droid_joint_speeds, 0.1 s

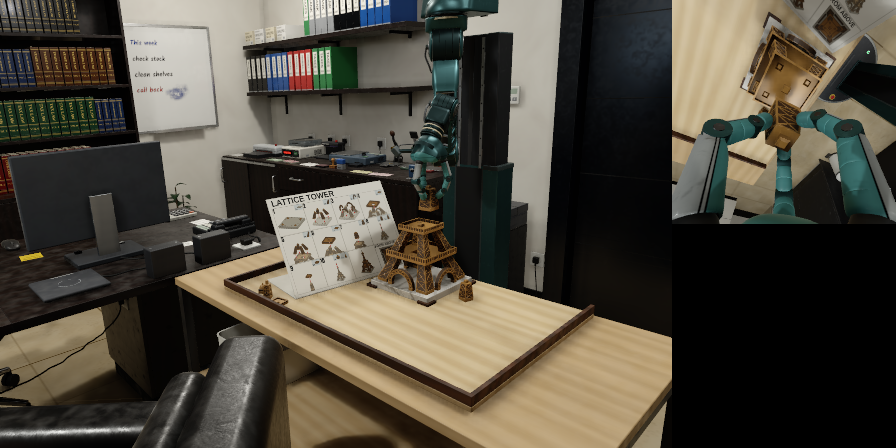R joints -36 9 124 -22 -98 -153, 396 182 288, -1 2 -100, -100 1 1, 33, tips 0 -24 151, 22 13 152, -21 12 152. Torso joints 823. Base. Camera 1519 1058 594, -64 -72 -26, -74 67 -4

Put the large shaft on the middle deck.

[0.16, -0.14, -0.15, 0.06, 0.28, -0.03, 0.88, 0.000, 0.000, 0.000, 0.009, 0.000, -0.001, 0.000, 0.000, 0.000, 0.000, 0.000, 0.000, 0.00]
